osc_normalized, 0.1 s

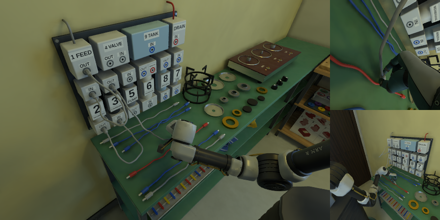R 435 -416 824, -27 -26 -93, 70 -71 0, 3, tips 15 34 124, 16 59 125, 6 44 68, -10 40 60, -21 40 54. Base. Camera 388 119 1481, 15 -73 -67, -98 -21 1

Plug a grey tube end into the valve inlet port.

[0.001, 0.000, 0.035, 0.000, 0.000, 0.000, 1.00, 0.000, 0.000, 0.000, 0.000, 0.000, 0.000, 0.000, 0.000, 0.000, 0.000, 0.006, -0.010, 0.000, 0.000, 0.000, 0.000, 0.000, 0.000]
